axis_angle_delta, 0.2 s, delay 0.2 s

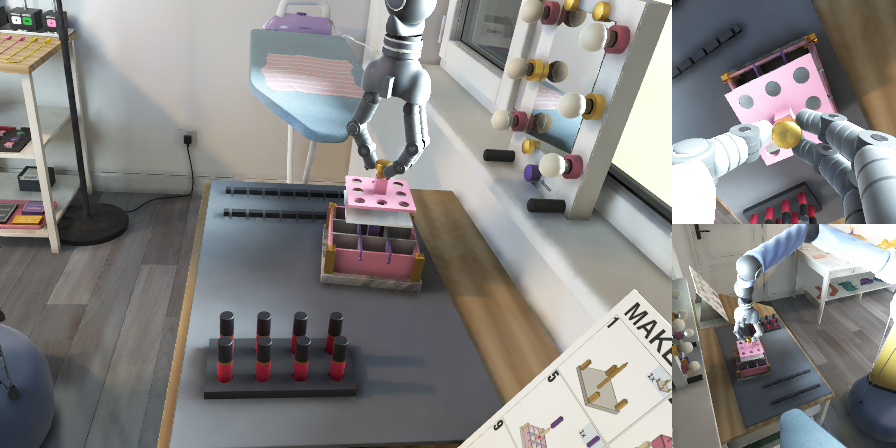R 536 -902 971, 0 0 -100, 19 -98 0, 18, tips 0 -21 176, 15 20 178, -15 19 178. Base. Camera -220 -1343 1337, 71 49 -50, 61 -78 11

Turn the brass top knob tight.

position: 0.1 -0.1 0.0; rotation: -0.09 -0.22 0.97 0.4; gripper: 2.4; thumb: 0.0 -0.4 0.0; index: 0.0 0.4 0.0; middle: 0.0 0.4 0.0
